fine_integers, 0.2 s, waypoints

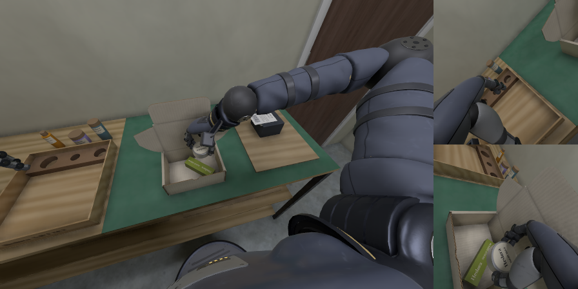R 421 -91 158, 0 0 -100, 78 63 0, 52, tips 15 15 124, 24 82 126, 7 81 125, -10 42 56, -22 42 51. L 400 350 242, 0 0 -100, -94 34 0, 96, tips 15 12 123, 23 -106 124, 6 -106 125, -10 -40 66, -21 -40 59. Base. Camera 123 -28 529, 60 -24 -76, -37 -93 0
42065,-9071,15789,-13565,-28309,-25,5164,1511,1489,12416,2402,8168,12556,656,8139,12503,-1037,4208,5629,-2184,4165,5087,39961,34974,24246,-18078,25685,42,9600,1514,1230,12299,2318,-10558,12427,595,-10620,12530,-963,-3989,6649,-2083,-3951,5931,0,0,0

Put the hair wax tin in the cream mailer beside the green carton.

42498,-4339,13842,-14061,-28060,-73,3666,1594,2808,12225,2280,7524,12467,644,7282,12332,-1058,4230,5617,-2113,4086,5147,39934,34961,24263,-18076,25693,25,9600,1509,1198,12309,2257,-10567,12423,550,-10621,12529,-974,-3980,6627,-2062,-3952,5931,-2,0,4
